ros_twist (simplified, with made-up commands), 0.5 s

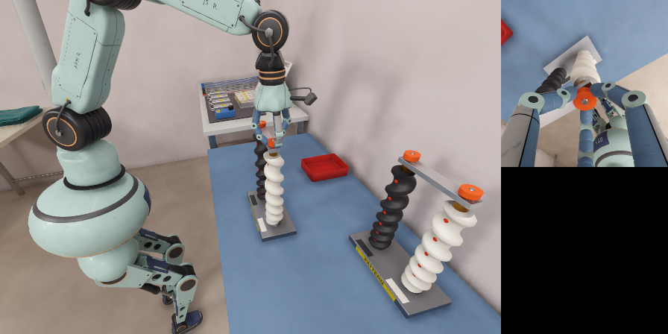R 402 -338 336, 0 -1 -100, -99 -11 0, 23, tips 0 -19 146, 19 6 146, -16 12 146. Base. Camera 78 -774 619, 41 72 -56, 84 -53 -7

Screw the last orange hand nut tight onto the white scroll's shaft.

twist: {linear: {x: 0.001, y: -0.001, z: -0.001}, angular: {x: 0.00, y: 0.00, z: -0.11}}
gripper: {position: 0.008}
thumb: {thumb_x: 0.001, thumb_y: 0.001, thumb_z: 0.002}
index: {index_x: -0.003, index_y: 0.005, index_z: 0.000}
middle: {middle_x: -0.002, middle_y: -0.002, middle_z: 0.000}
cmd_vel: {linear: {x: 0.000, y: 0.000}, angular: {z: 0.000}}
